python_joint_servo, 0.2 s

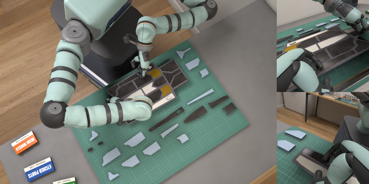R joints 112 86 -100 117 -108 134 32, 377 -346 43, -8 -49 -87, -94 32 -10, 16, tips 14 19 90, 14 58 91, 5 36 62. L joints 95 25 -68 130 75 -97 142, 342 -139 43, -27 -45 -85, -93 36 10, 14, tips 14 -21 90, 15 -58 91, 5 -37 62. Torso joints 104. Base. Camera 584 -419 1016, -17 21 -96, 78 62 0
right.servo_j([1.956, 1.497, -1.739, 2.051, -1.890, 2.331, 0.563])
right.gripper.move(0.016)
right.move_thumb(0.014, 0.019, 0.090)
right.move_index(0.014, 0.058, 0.091)
right.move_middle(0.005, 0.036, 0.062)
left.servo_j([1.660, 0.444, -1.184, 2.272, 1.308, -1.686, 2.482])
left.gripper.move(0.014)
left.move_thumb(0.014, -0.021, 0.090)
left.move_index(0.015, -0.058, 0.091)
left.move_middle(0.005, -0.037, 0.062)
torso.move(0.104)
base.move(0.000, 0.000, 0.000)

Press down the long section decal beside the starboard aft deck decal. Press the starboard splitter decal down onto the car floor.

right.servo_j([2.016, 1.524, -1.751, 2.054, -1.912, 2.404, 0.507])
right.move_index(0.014, 0.060, 0.092)
left.servo_j([1.707, 0.454, -1.147, 2.260, 1.375, -1.688, 2.477])
left.gripper.move(0.015)
left.move_index(0.014, -0.058, 0.092)
base.move(0.000, 0.000, 0.001)
